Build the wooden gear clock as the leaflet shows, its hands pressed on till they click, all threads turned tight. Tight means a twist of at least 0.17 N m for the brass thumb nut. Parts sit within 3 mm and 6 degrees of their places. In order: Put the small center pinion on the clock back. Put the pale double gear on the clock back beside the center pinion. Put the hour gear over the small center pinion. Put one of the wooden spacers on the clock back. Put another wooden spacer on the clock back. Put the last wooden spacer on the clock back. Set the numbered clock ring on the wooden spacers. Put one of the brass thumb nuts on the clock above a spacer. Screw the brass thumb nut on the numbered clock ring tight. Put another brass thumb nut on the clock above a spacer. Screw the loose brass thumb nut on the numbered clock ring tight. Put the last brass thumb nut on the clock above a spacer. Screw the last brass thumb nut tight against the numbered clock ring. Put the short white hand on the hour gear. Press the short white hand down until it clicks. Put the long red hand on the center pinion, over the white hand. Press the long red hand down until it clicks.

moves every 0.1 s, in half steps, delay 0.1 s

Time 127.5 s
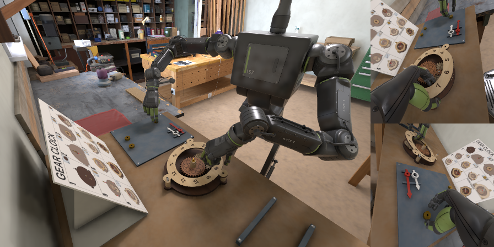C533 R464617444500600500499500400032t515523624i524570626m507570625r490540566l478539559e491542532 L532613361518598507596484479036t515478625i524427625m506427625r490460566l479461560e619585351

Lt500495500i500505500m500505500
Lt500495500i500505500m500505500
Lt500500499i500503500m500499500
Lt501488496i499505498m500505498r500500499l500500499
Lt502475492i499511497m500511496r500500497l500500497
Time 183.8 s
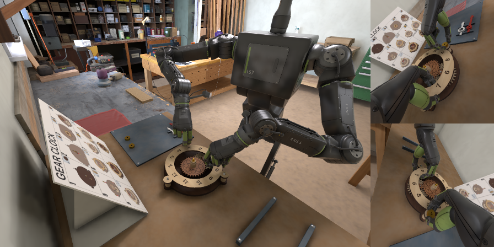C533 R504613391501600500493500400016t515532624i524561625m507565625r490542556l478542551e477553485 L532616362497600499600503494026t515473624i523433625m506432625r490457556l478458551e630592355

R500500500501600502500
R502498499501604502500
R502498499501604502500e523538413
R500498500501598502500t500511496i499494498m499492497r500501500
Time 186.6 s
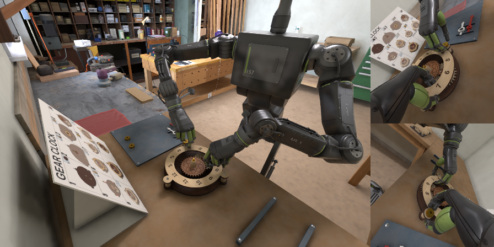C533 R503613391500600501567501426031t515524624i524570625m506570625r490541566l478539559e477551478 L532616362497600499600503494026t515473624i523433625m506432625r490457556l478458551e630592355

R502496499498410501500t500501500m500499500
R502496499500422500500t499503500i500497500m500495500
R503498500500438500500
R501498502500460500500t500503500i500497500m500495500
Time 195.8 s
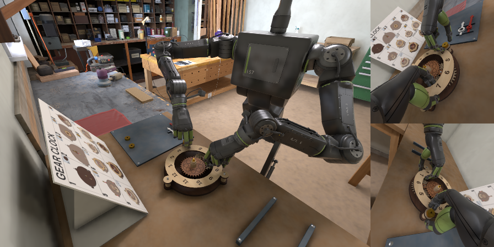C533 R503614391501600501529500404031t515524624i523570625m506570625r490540563l479539558e476543483 L532616362497600499600502494026t515473624i523433625m506432625r490457556l478458551e630592356

R502496499r500500502l500500502
hold
hold
hold
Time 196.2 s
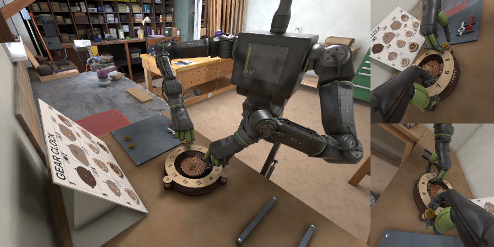C533 R503613391500600500539500408031t515524624i523570625m506570625r490540566l479539560e476543483 L532616362497600499600502494026t515473624i523433625m506432625r490457556l478458551e630592356

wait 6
Rt500504500i501496500m500495500
hold
Ri500496500m500495500
Rt500503500i500496500m499500500
Ri500496500m500501500
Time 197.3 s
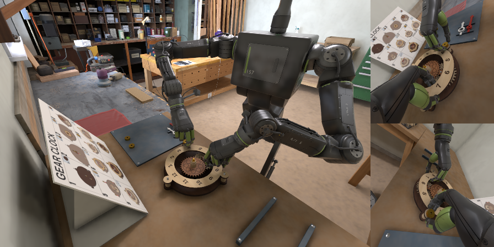C533 R503613391500600500539500408023t515528624i524565625m506566625r490540566l479539560e476543483 L532616362497600499600503494026t515473624i523433625m506432625r490457556l478458551e630592356

Rt500503500i500496500
Rt500503500i499500500
Rt500503499i499498499m500497499
Rt501510497i499494498m500494498r500500498l501501498
Rt501511497i499493498m500493498r500500497
Rt501513497i499492498m499493498l501500497
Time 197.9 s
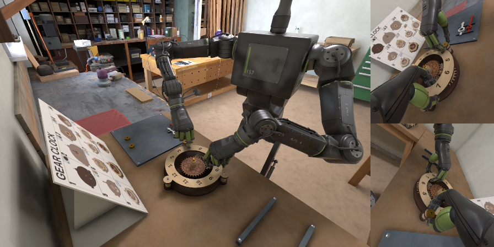C533 R503613391500600500539500408018t515531624i524563625m507565625r490541564l479539559e476543483 L532616362497600499600503494026t515473624i523433625m506432625r490457556l478458551e630592356

R501496502500504500500t501515495i499491497m499492497r500500497l500500497
R501496502500508500500t502517494r500500497
Rt502518494i498490497m500490496r500500497l500500498
Rr500500497l501501498
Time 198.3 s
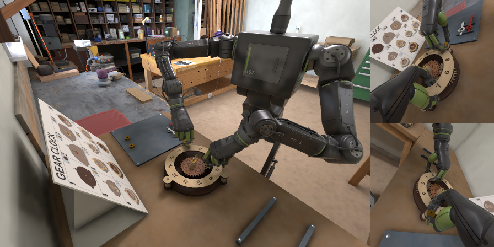C533 R503613391500600500536500407016t515532623i524561625m506565625r490540561l479539555e476543483 L532616362497600499600503494026t515473624i523433625m506432625r490457556l478458551e630592356

Rl501501498
Rr499501498l500501498
R502496499500502500500
R502498499500508500500
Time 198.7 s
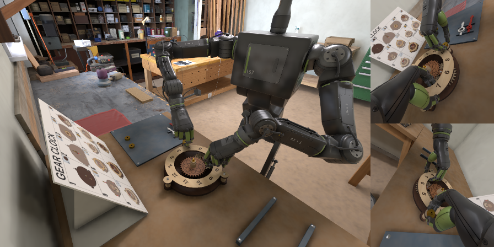C533 R503613391501600500535500406016t515532624i524561625m506565625r490541558l479541552e476543483 L532616362497600499600503494026t515473624i523433625m506432625r490457556l478458551e630592356

R501498502500514500500t502517494r500501498l500501499e499490498
R501498502500518500500t502518494m500489496
R501498502501520502500r500501499l500501499
R501498502501520502500t503521492i499490496m499487495r500501499
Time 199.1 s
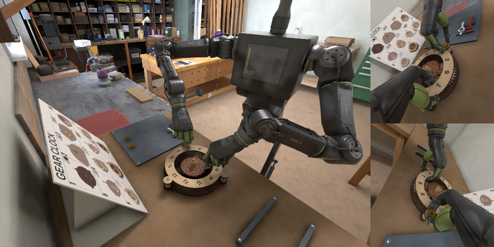C533 R503613391501600500524500403016t513532623i523561625m507566625r490542556l478542551e475541483 L532616362497600499600503494026t515473624i523433625m506432625r490457556l478458551e629592355

R501498502500518500500t504524491i498488496m499486494
R501498502500518500500t505525490m499485493
R501498502500520500500t506525490
R501498502501520502500t507525490m499484493
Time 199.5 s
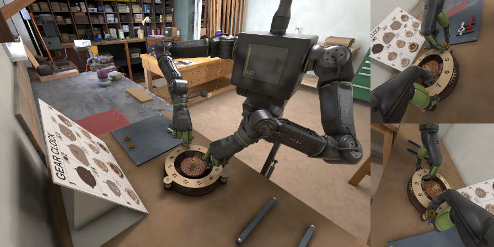C533 R503613391501600500511500401015t512533623i524559625m507566625r490543556l478542551e475543484 L532616362497600499600503494026t516473624i523432625m506432625r490457556l478458551e629592355

R501498502501518502500
R501498502500514500500
R501498502500510500500 Lm500510496
R501498502500508500500
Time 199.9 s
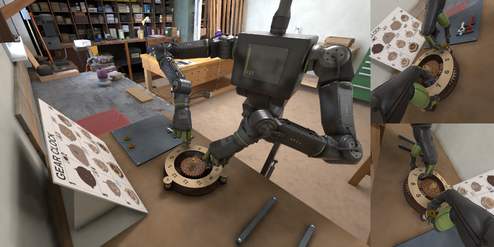C533 R503613391501600500500500400015t512533623i524559625m507566625r490543556l478542551e476544484 L532616362497600499600503494026t516473624i523432625m506432625r490457556l478458551e629592355

R501498502501506502500
R501498502501506502500t508525490
R501498502500508500500
R501498502500512500500
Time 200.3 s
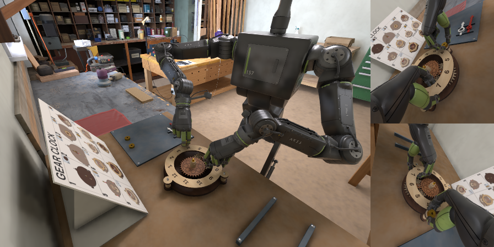C533 R503613391500600499496500400015t513533623i524559625m507566625r490543556l478542551e476545484 L532616362497600499600503494026t516473624i523432625m506432625r490457556l478458551e629592355

R501498502500516500500
R501498502501514502500
R501498502503510500500
R501498502502508499500
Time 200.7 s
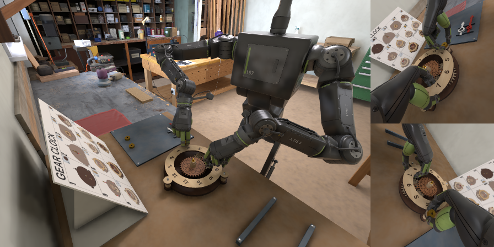C533 R503613391501600500487500401015t514533623i524559625m506566625r490543556l478542551e476546483 L532616362497600499600503494026t516473624i524432625m506432625r490457556l478458551e629592355

R501498502500506500500
R498498504501506502500t500521492i499491497m499481492 Lt499485496
R498498507501508502500t495513494i499492497m499485494
R498500507501512502500t495508497m499485494
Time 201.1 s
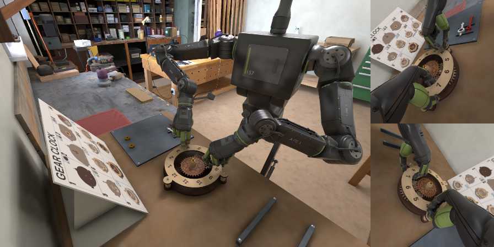C533 R504613390501600500483500401000t524549618i523554623m506564625r490543556l478542551e476547483 L532616362497600500600503494026t516472624i524432625m507432625r490457556l478458551e629592355

R498502507501516502500t495509496i498491496m499485494
R498502507501514502500
R498502507503510500500i498489496m499484493
R496502505503508500500
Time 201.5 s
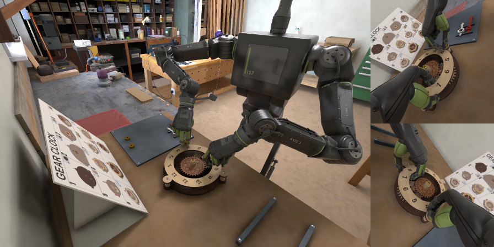C533 R504613390501600499474500403000t523550618i523557625m506563625r490543556l478542551e476548482 L532616363497600500600503494026t516472624i524432625m507431625r490457556l478458551e629592355

R496500505501508502500t495510496
R498500507501508502500
R498500507501508502500i498487495m500485494
R498500507501508502500t496511495
